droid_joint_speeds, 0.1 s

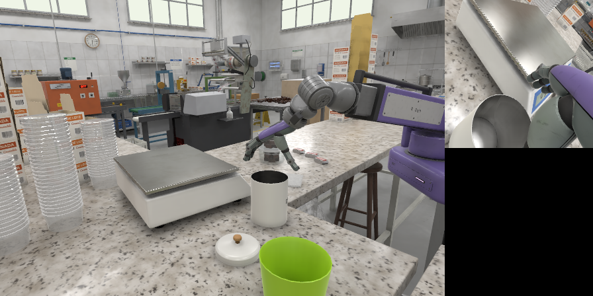R joints -27 102 40 -30 -80 56, 611 188 1073, 0 0 -100, 87 -50 0, 93, tips 15 -28 113, 21 120 108, 4 122 112, -13 122 108, -29 116 87. Torso joints 670. Camera 683 921 1326, 8 -96 -26, -100 -7 -3

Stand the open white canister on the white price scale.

[0.00, -0.16, -0.026, -0.02, 0.14, 0.09, 0.00, 0.000, 0.000, 0.000, 0.000, 0.000, 0.000, 0.000, 0.000, 0.000, 0.000, 0.000, 0.000, 0.000, -0.002, -0.014, -0.001]
